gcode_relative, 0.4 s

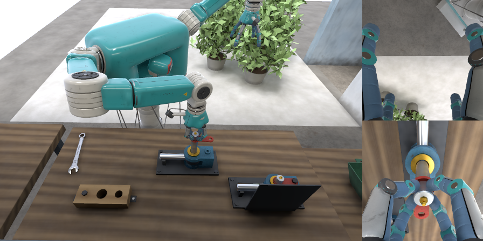R 458 -113 178, 3 1 -100, -1 100 1, 18, tips 0 -14 122, 16 0 122, 0 17 123, -16 0 122. L 309 372 349, 0 0 -100, 0 -100 0, 126, tips 0 73 123, 73 0 123, 0 -73 123, -73 0 123. Base. Camera 758 -487 727, -50 50 -70, 70 72 1

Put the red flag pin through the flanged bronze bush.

T1 G91 G1 X-0.3 Y0.2 Z-10.2 A0.0 B0.0 C0.0 S3.2
T1 M100 (index) 0.0 0.0 1.0
T1 M100 (middle) -1.0 0.0 0.0
T1 M100 (ring) 0.0 0.0 1.0
